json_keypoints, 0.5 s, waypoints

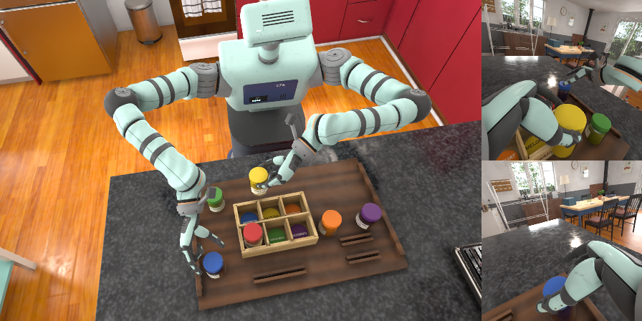R 704 -236 117, 55 56 -62, 71 -70 0, 48, tips 13 -2 105, 13 80 106, 5 37 62. L 523 -86 167, -18 -80 -58, -98 22 0, 29, tips 12 -9 105, 12 -65 105, 5 -37 54. Base. Camera 928 -144 856, -56 1 -83, 10 99 -5
{"right": {"points": [637.7, -303.4, 191.0, 680.1, -212.3, 117.1, 728.4, -260.2, 117.0], "thumb": [13.1, -2.1, 104.9], "index": [13.0, 80.4, 105.7], "middle": [5.4, 36.8, 62.0]}, "left": {"points": [544.7, 9.4, 235.9, 499.2, -80.8, 166.6, 547.2, -91.5, 166.5], "thumb": [12.2, -9.2, 104.7], "index": [12.2, -64.7, 105.3], "middle": [5.2, -37.1, 53.7]}, "base": [0.0, 0.0, 0.000]}

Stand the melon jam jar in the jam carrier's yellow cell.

{"right": {"points": [637.8, -303.4, 191.2, 679.8, -211.9, 117.3, 728.9, -260.6, 117.2], "thumb": [13.0, -2.6, 105.0], "index": [12.1, 80.0, 105.5], "middle": [5.4, 36.6, 61.8]}, "left": {"points": [594.4, 39.1, 225.5, 559.6, -54.2, 156.5, 593.2, -60.5, 156.5], "thumb": [14.1, -26.8, 102.6], "index": [14.9, -48.0, 102.2], "middle": [5.2, -37.1, 53.6]}}
